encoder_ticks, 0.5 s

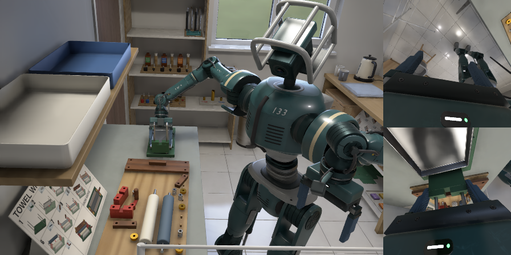R joints 81 109 -117 90 -46 56 76, 244 -534 79, 27 48 -84, -86 50 0, 84. L joints 19 104 5 121 115 -103 33, 298 388 371, 0 0 -100, 0 -100 0, 110. Torso joints 487. Base. Camera 864 690 887, -48 -74 -47, -85 53 4
2973,3292,715,3075,1525,2687,2908,84,2265,3231,2111,3429,3355,871,2420,110,487,0,0,2048

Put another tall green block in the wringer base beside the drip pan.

2972,3282,698,3070,1530,2669,2899,97,2265,3230,2109,3430,3354,871,2420,110,487,0,0,2048
